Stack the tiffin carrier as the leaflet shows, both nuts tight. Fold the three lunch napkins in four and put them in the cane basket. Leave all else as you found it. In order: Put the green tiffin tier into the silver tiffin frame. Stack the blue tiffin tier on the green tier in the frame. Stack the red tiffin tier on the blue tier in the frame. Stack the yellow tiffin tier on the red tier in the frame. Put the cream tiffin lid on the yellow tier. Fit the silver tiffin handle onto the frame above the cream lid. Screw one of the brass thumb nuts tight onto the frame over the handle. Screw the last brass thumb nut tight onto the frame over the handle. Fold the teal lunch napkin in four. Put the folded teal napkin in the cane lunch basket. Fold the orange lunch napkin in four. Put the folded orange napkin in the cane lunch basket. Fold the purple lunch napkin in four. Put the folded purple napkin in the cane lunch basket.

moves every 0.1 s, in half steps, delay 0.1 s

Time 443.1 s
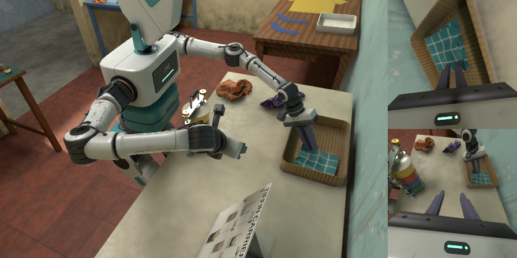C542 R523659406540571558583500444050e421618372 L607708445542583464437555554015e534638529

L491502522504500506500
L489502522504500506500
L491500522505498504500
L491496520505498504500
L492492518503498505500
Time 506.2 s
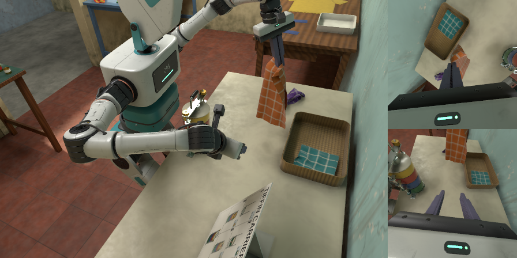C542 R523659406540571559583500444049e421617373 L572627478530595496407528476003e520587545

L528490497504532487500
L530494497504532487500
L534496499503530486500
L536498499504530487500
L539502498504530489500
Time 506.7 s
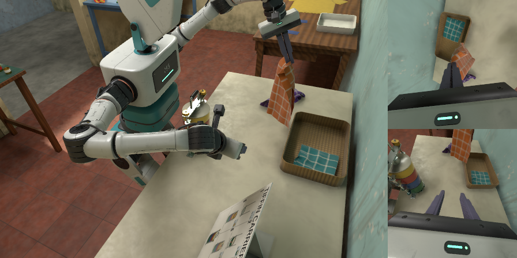C542 R523659406540571559583500444049e421617373 L581625478539591489409540506003e522589548

L541504497504526489500
L543506497504524489500
L541506497503522491500
L542508495503520492500e507510498
L542508495501516492500
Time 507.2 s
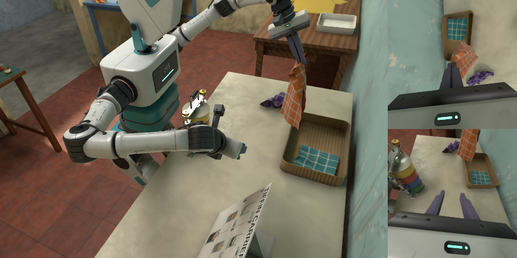C542 R523659406540571559583500444049e421617373 L592627477544588483416547528003e525592549

L537508497502514494500
L530506497501510496500
L525504496501508496500
L518504497
L511502499501502498500
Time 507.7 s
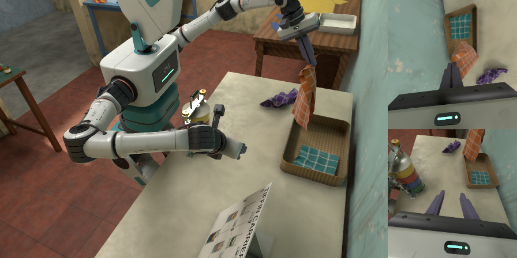C542 R523659406540571559583500444049e421617373 L600629476546587480421550536003e527595546

hold
hold
hold
hold
L500500500
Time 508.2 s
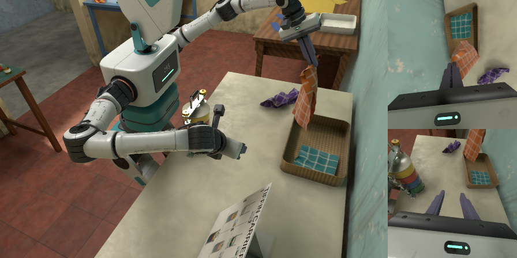C542 R523659406540571559583500444049e421617373 L601629476546586480421550536003e527596546

hold
hold
hold
hold
hold
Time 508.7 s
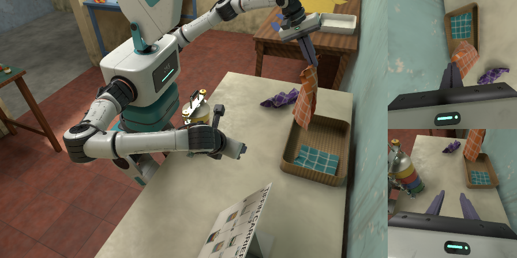C542 R523659406540571559583500444049e421617373 L601629476546586480421550536003e527596546

hold
hold
L500500500500502500500
L501500498500506500500
L503502499500510500500
L505504497500514500500
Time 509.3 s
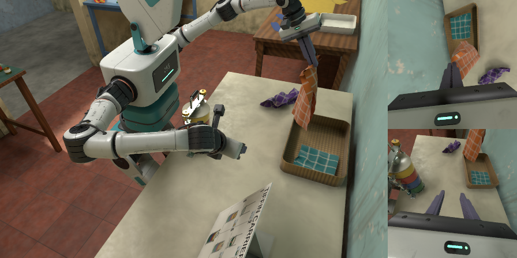C542 R523659406540571559583500444049e421617373 L601629476545586478423550539003e527596547

L505506497500518500500
L505506497500520500500
L503504497498522499500
L503504497498520499500
L505506497500520500500
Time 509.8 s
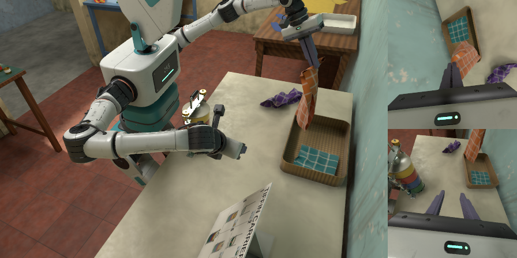C542 R523659406540571559583500444049e421617373 L602631475540586469432551553003e529599549

L506506496500522500500
L504510495500520500500
L505516497500516500500
L505522497500512500500
L505530497499510497500e508508513
